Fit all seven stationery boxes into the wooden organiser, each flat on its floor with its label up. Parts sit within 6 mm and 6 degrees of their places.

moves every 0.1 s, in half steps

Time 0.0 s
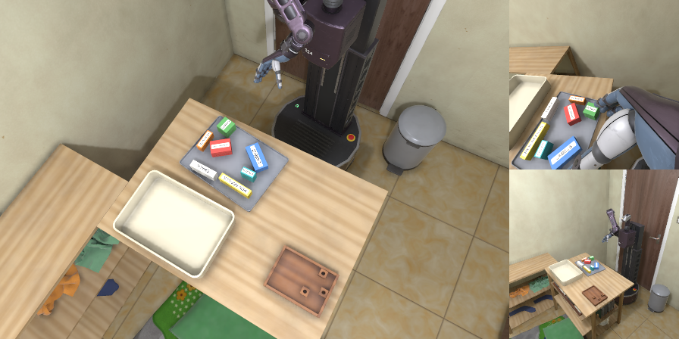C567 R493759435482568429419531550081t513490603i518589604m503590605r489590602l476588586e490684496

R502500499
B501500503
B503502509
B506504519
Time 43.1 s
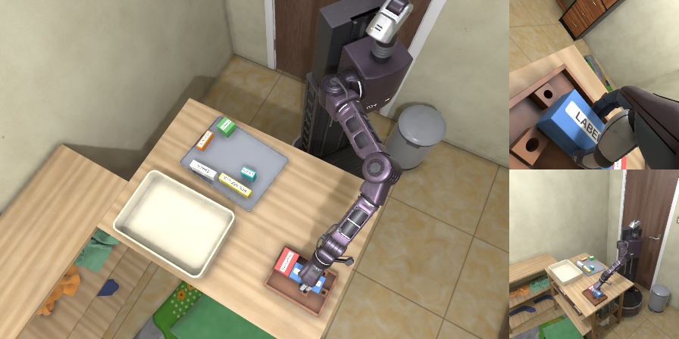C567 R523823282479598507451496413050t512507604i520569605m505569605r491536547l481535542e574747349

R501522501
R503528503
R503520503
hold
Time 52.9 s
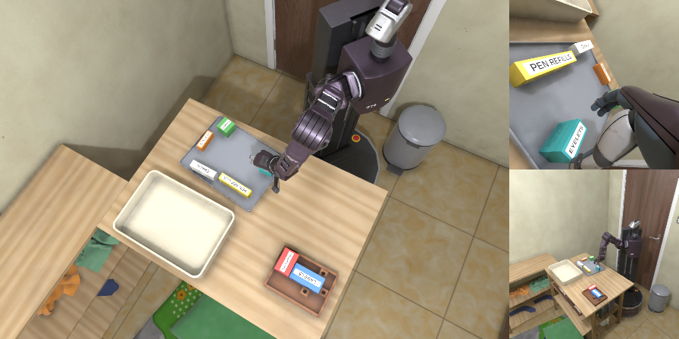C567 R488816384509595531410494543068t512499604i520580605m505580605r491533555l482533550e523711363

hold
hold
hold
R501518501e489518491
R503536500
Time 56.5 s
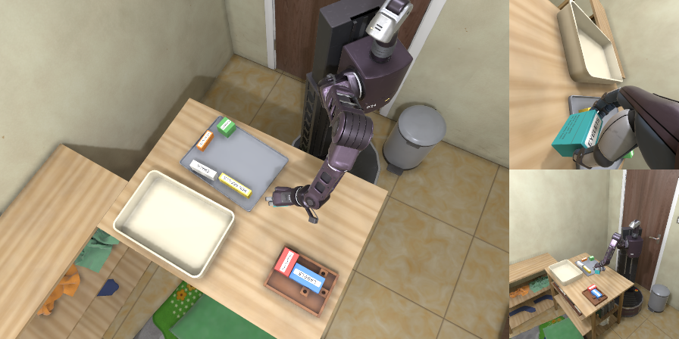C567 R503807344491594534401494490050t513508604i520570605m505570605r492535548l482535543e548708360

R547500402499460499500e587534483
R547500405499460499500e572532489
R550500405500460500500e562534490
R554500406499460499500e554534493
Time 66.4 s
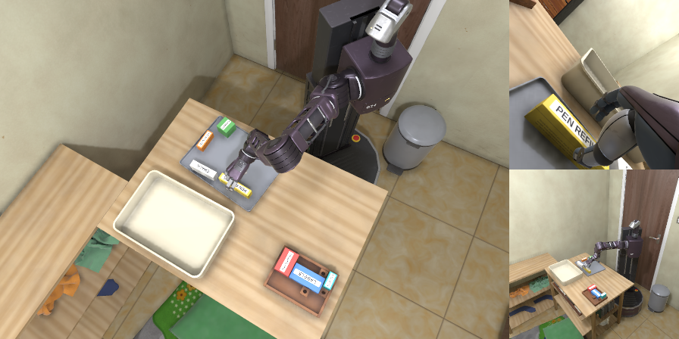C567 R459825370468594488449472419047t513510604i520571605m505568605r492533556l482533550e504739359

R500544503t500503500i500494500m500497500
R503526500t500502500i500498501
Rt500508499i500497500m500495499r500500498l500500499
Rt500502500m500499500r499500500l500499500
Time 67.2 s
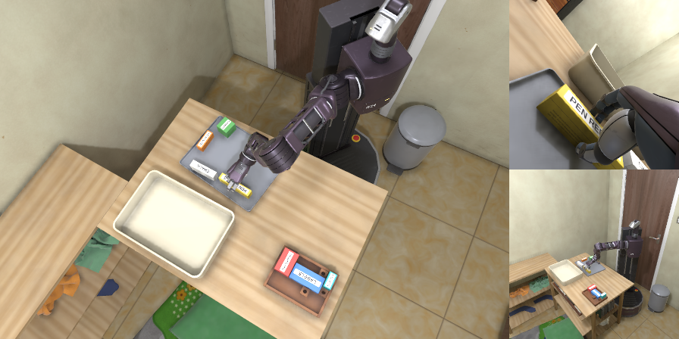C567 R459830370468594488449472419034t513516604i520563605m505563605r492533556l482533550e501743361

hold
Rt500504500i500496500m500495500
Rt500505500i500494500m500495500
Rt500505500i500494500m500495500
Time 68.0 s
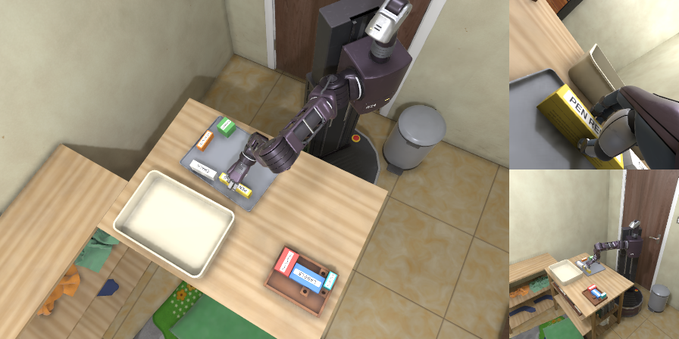C567 R459830370468594488449472419024t513521604i520557605m505557605r492533554l482533549e501742361

R501486501t501515496i499493498l501500498e500490503
R501462501m500493498r500500498l501500498
R503432500r500500498
R503406497r500500498l500500498e548442484
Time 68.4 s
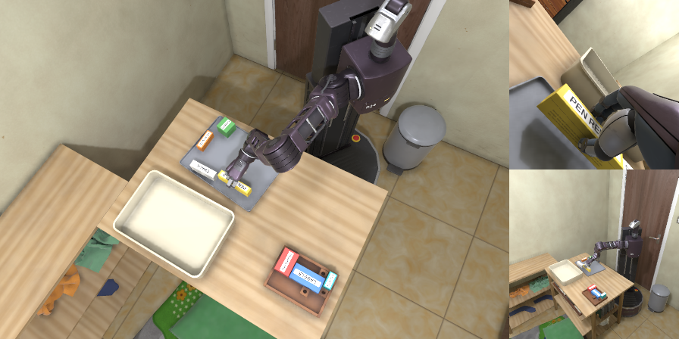C567 R459821370468594488449472419023t513522604i520557605m505557605r492533552l483533547e504738360

R508404476e558428488
R512422444500498500500r500500498l500500498e571428487
R520450411e582446482
R525474390e582468479
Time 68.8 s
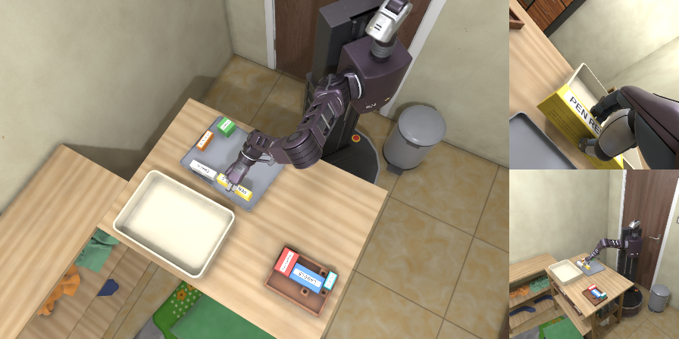C567 R461808358469594488449472418023t513522604i520557605m505557605r492533550l482533545e518725357

R529490380500498500500r500501498l500501499e578480480
R532496380501498499500e570490483
R536496382e567494486
R540496383503498500500e561498488
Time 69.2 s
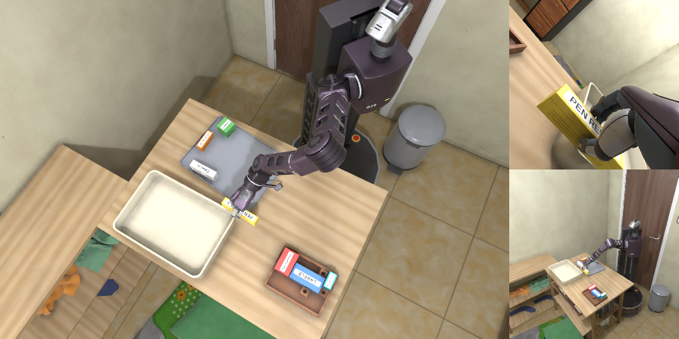C567 R467807335469594488450474418023t513522604i520557605m505557605r492534548l482534544e532722353

R543496386r499501499l500501499e554504490
R549496386500496500500e551506490
R553496391500496500500e547510491
R559496391501496499500
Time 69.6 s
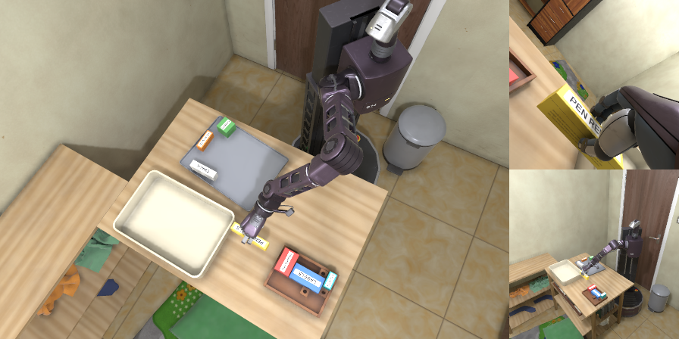C567 R475807315470595489451475416023t513522604i520557605m505557605r491535547l482535543e543723351

R563496395r500501500
R567494397500498500500
R571496401500498500500
R574496404501496499500
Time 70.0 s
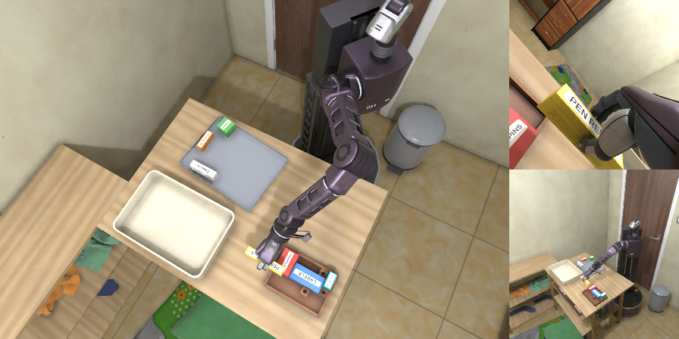C567 R490806292470595490452476415023t513522604i520557605m505557605r491536547l482535543e552727350

R575498405
R578498405
R569516419500498500500
R551546443
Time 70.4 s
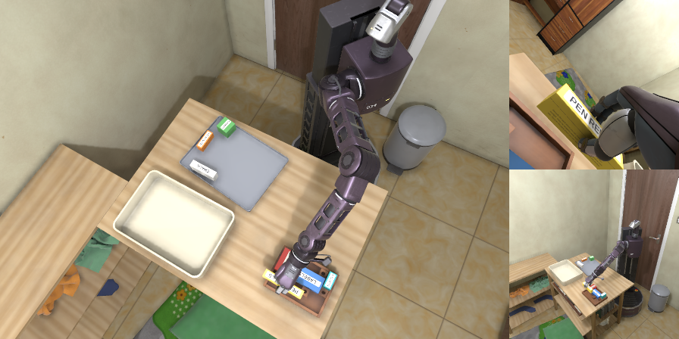C567 R504808275471595490454477414023t513522604i520557605m505557605r491536547l482535543e556733348

R529566469
R512566489
R504546499
R500522503
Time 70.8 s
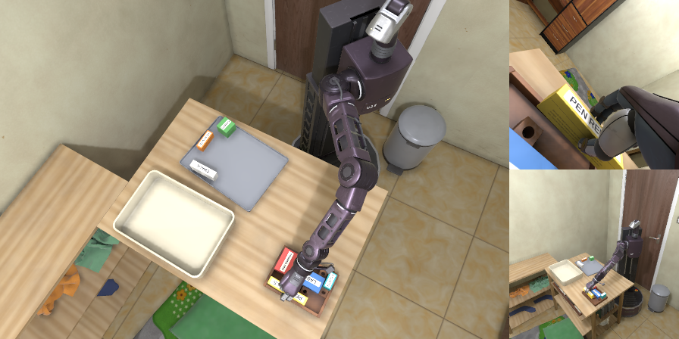C567 R506819272471595490454477414023t513522604i520557605m505557605r491536547l482535543e557745345

hold
hold
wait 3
R500496506
hold
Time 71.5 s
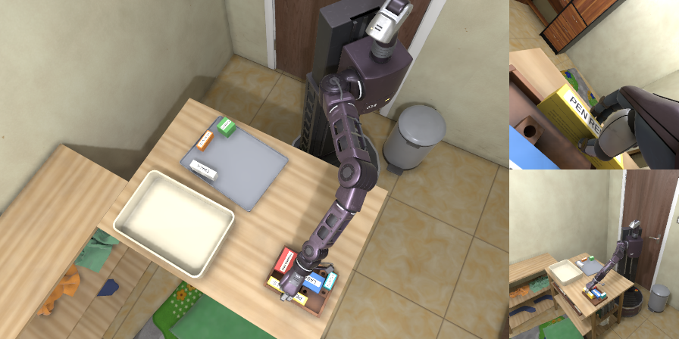C567 R506820272471595490454477414023t513522604i520557605m505557605r491536547l482535543e557746345

R501496504
hold
hold
R501506501500498500500
R499514501500496500500
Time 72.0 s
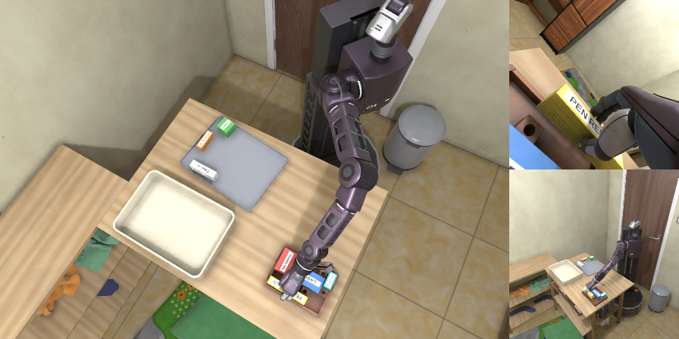C567 R506820272471595490454477414023t513522604i520557605m505557605r491536547l482535543e557746345

R499518501
R500512503
R503506506
R504504507
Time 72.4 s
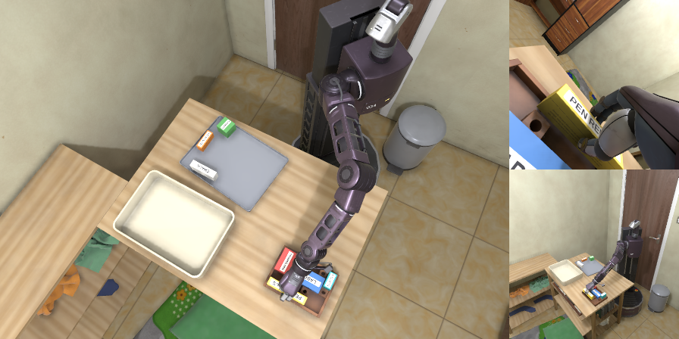C567 R506823272471595490455477413023t513522604i520557605m505557605r491536547l482535543e556749345

R503506506
R500510503
R499516501
R497520503
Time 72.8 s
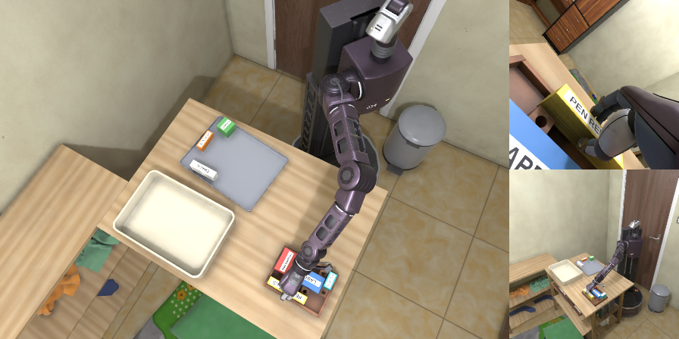C567 R506826273471595490455477414023t513522604i520557605m505557605r491536547l482535543e557751345

R499514501
hold
R500498503
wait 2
Rt501507498i500496499m500497499
R501498501t501500500i500499500m500499500
Rt500498500i500502500m500502500
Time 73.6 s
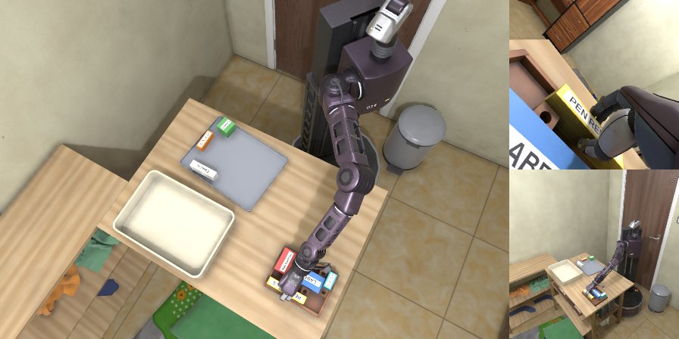C567 R505828273471595490455477414024t513520604i520557605m505557605r491536547l482535543e556753345

Rt500497500i500505500m500504500
Rt500493500i500508500m500508500r500500501l500500501
Rr500498503l500500503
Rt500496500m500504500r500499505l500499503
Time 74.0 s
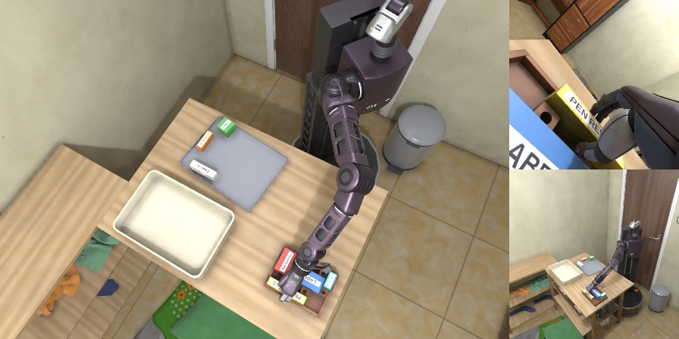C567 R505828273471595490455477414038t513514604i520564605m505564605r491535548l481535544e556753345

Rr500499503l501498505
Rl501498503
Rr500500502l501499502
Rl500500502
hold
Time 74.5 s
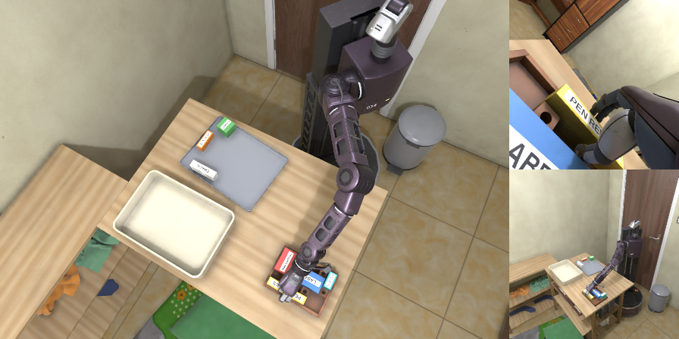C567 R505828273471595490455477414040t513513604i520565605m505566605r492534553l482533549e556753345

R500486503r500500502l500500501
R501466504
R497438508497498500500
R493416518494498497500r500500501
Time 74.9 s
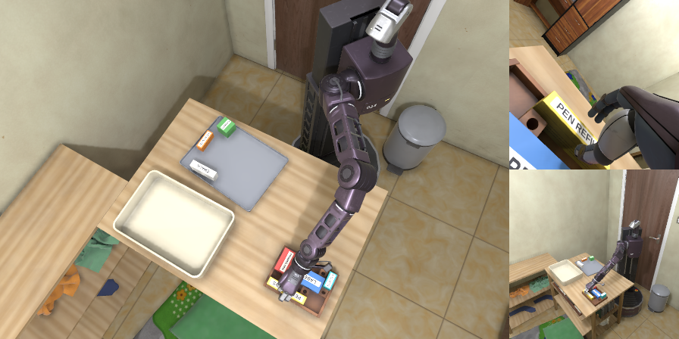C567 R505822273472595489456477413040t513513604i520565605m505566605r492534555l482533550e557747345

R475418541490498493500e484408515
R453442573483498486500e469414516
R436470598478498485500e456434515
R431486608479496487500
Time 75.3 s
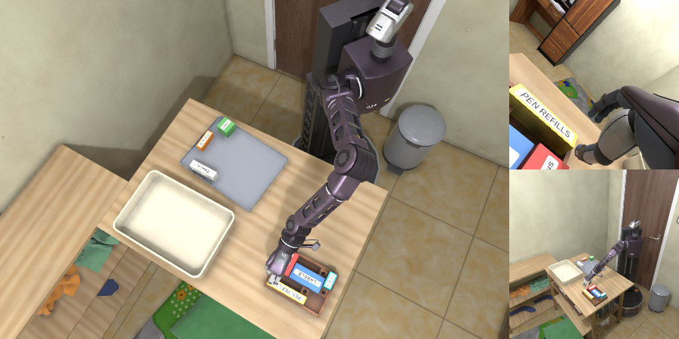C567 R496810287480595477455470416040t513513604i520565605m505566605r492534555l482533550e552731348

R431490608482498493500
R433492606485498495500e443482507
R433494606490500501500e440488507
R434498605497500503500e439492509
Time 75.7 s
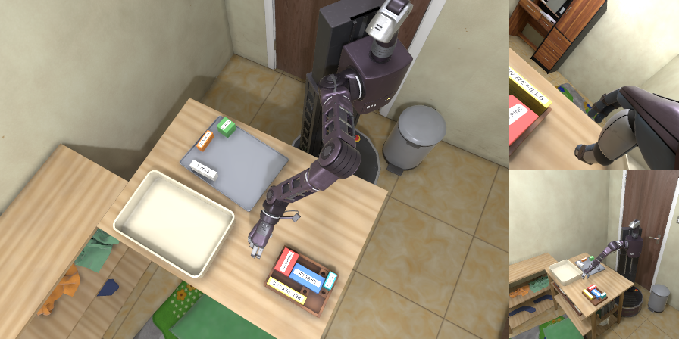C567 R483809307482593468455463418040t513513604i520565605m505566605r492534555l482533550e542727350

R433500603504502504500e442496509
R433500603507502504500e440502510
R433500603508502506500e439504512
R433502603508502506500e438510513
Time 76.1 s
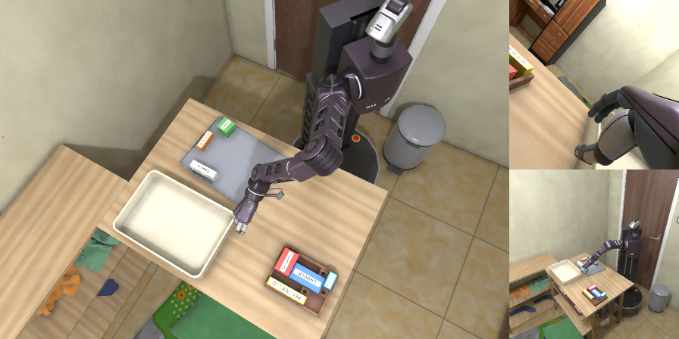C567 R469809327479594472456465417040t513513604i520565605m505566605r492534555l482533550e530726352

R434502602508502506500e436512514
R433500603508502506500e433516517
R433500603508502506500e432520518
R433502601510502504500e432524521
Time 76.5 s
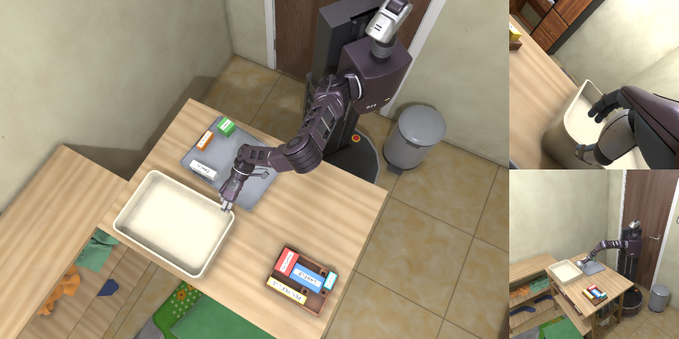C567 R456810347475594478456469416040t513513604i520565605m505566605r492534555l482533550e518729355

R433506601514502500500e430520528
R433508601516502493500e420510544
R432510599519502485500e420506552
R430510600519502479500e417504563
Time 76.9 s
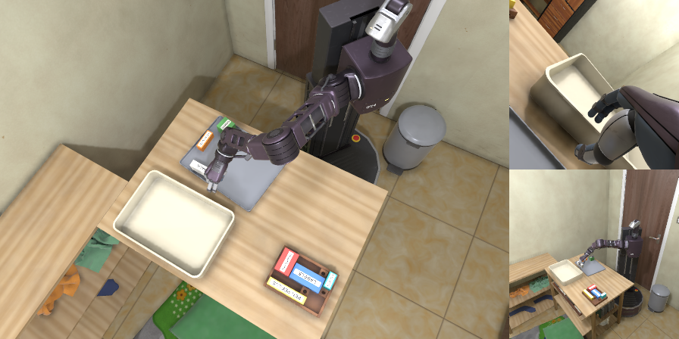C567 R442812366481597489454481413040t513513604i520565605m505566605r492534555l482533550e503731362

R430514598519502476500e422520561
R439516589516502473500e428526561
R452522568513500476500e438534554
R469534546507500482500e452532546
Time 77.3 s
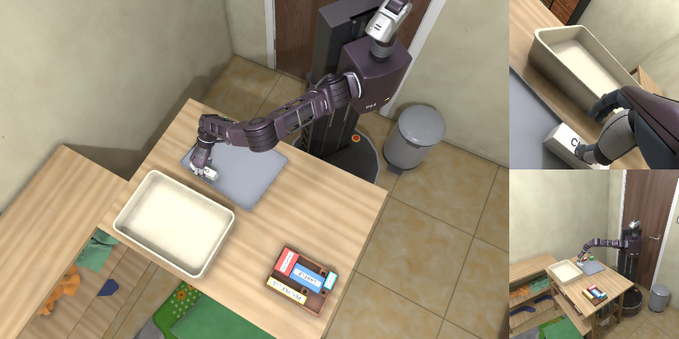C567 R431816383498600499452498413040t513513604i520565605m505566605r492534555l482533550e489736374

R485532522503500492500
R496520510
hold
hold
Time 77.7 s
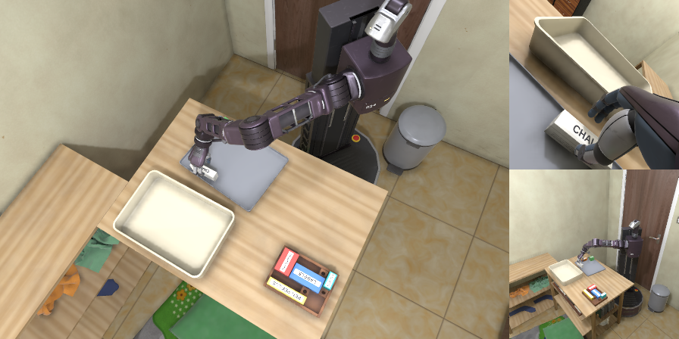C567 R430819385500600499451499413040t513513604i520565605m505566605r492534555l482533550e485739378

hold
hold
hold
R504498496
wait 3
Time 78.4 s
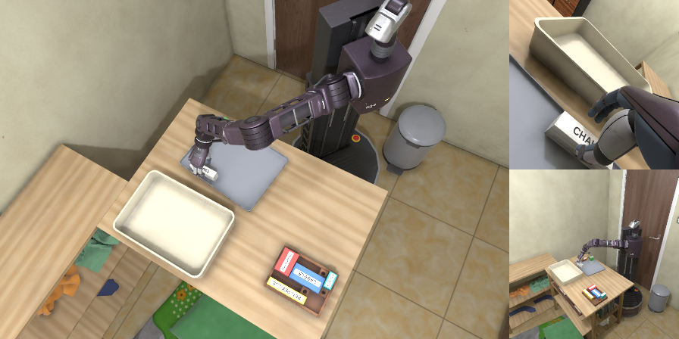C567 R430819384500600499451499413040t513513604i520565605m505566605r492534555l482533550e486739377

R497512503501502499500
R493524504
R494530503
R499524501501502501500
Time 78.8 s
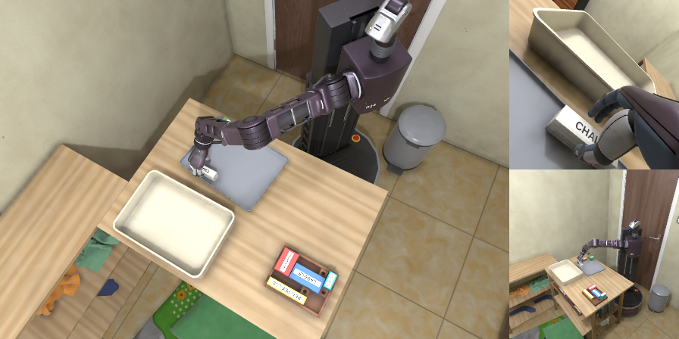C567 R429824385501600500450500413040t513513604i520565605m505566605r492534555l482533550e484741379

R503514500
hold
hold
hold
Rt500505500i500495500m500495500
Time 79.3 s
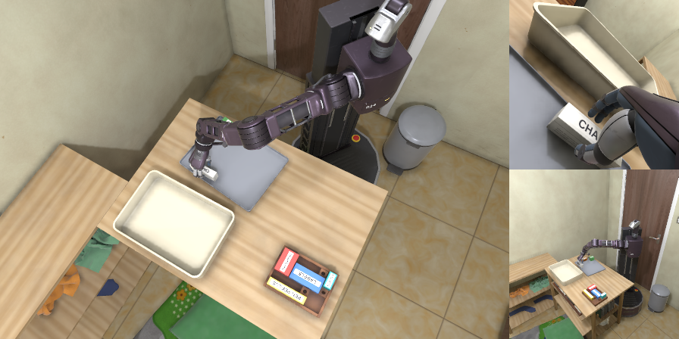C567 R429825385500600501450501414040t513513604i520565605m505565605r492534555l482533550e484742379

hold
Rt500505500i500495500m500495500
Rt500504500i500495500m500495500
Rt500504500i500496500m500495500
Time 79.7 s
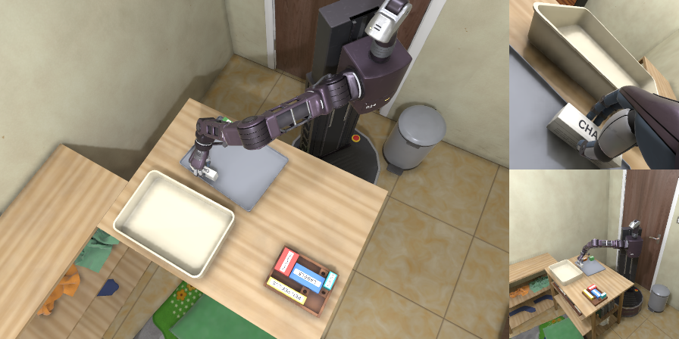C567 R429825385500600501450501414027t513519604i520558605m505558605r492534555l482533550e484742379

Rt500504500i500495500m500495500
Rt499501500i500495500m500498500
Rt500503500i500499500
Rt500509498i499498499m500497499r500500498l500500499
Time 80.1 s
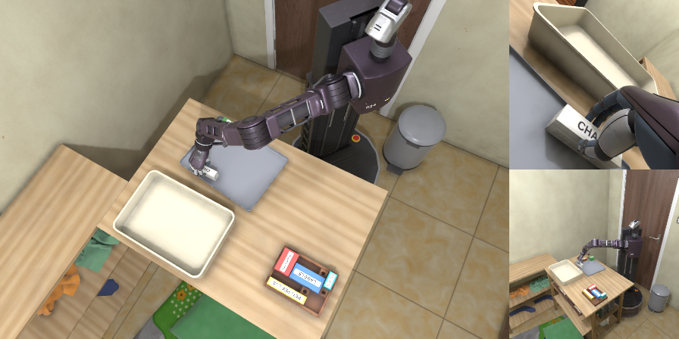C567 R429825385500600501450501414025t513520605i520556606m505557605r492534555l482533550e484742379

Rt501515496i499495498m500494497l501500498
R500494500t501515496i499493498m500493497r500500497
R500474500t501515496i499492498m499492497l501500498
R501446499r500500498l501500498
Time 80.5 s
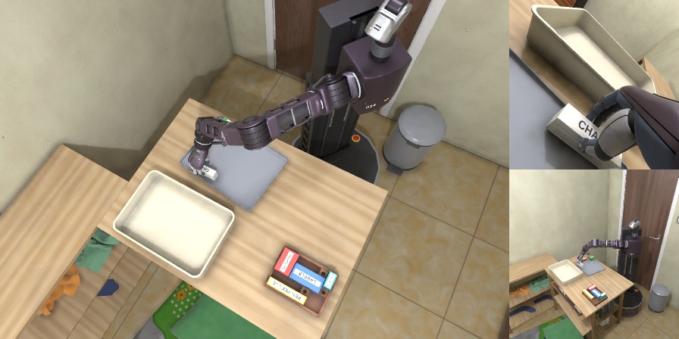C567 R429822385500600501450501414022t513522604i520556605m505556605r492534552l483533547e484741379

R506416497r500500498l500500498e520464483
R511400492r500500498l500500498e529452481
R530410465
R551436434r500500498l500500498
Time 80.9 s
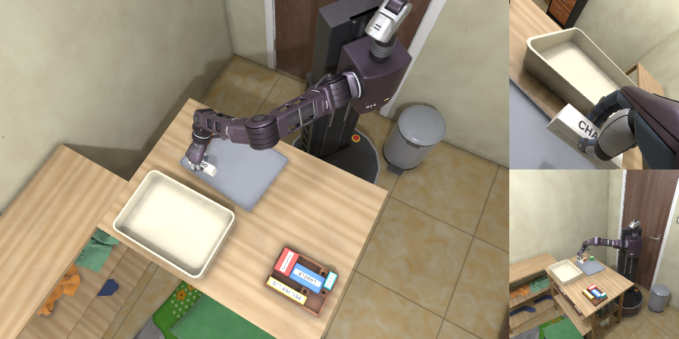C567 R432806381500600500450500414022t513521604i520556605m505556605r492534550l482533545e490732374

R568466409500498500500
R574486401
R577496398r500501499l500501499
R578498400e576472460
